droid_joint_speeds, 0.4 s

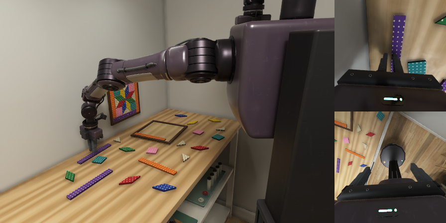R joints 164 11 -109 108 -57 68 -164, 306 26 471, 0 0 -100, 0 -100 0, 110. L joints 67 73 -100 41 -57 16 -144, 372 719 23, 5 9 -99, -48 -87 -10, 14. Torso joints 765. Base. Camera -515 275 528, 94 7 -33, 7 -100 -4

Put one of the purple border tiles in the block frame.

[0.01, 0.02, 0.02, 0.03, 0.00, 0.00, 0.01, 0.00, 0.08, -0.45, -0.55, -0.77, -0.20, 0.73, -0.17, 0.68, 0.001, 0.000, 0.000, 0.000]
